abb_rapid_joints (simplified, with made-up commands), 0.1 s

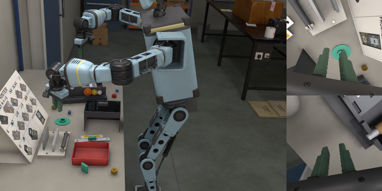R joints 111 42 -99 96 94 -85 -110, 499 -222 199, 0 0 -100, 27 96 0, 21. L joints 101 53 -95 74 100 -77 71, 552 378 144, 2 -18 -98, 78 -61 13, 21. Torso joints 489. Base. Camera 283 1873 959, -9 -89 -44, -100 6 7
T_ROB_R: MoveAbsJ [110.6,41.9,-99.1,96.4,94.1,-84.5,-110.1], v10, fine, tool0;
T_ROB_R: g_MoveTo 21.1;
T_ROB_L: MoveAbsJ [100.9,52.6,-95.5,73.9,99.6,-76.5,71.4], v10, fine, tool0;
T_ROB_L: g_MoveTo 21.4;
Set_torso [488.7];
Set_base [0.0,0.0,0.0];

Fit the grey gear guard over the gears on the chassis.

T_ROB_L: MoveAbsJ [102.1,47.4,-98.8,59.4,98.9,-78.4,82.1], v600, fine, tool0;
Set_base [0.0,0.1,0.0];
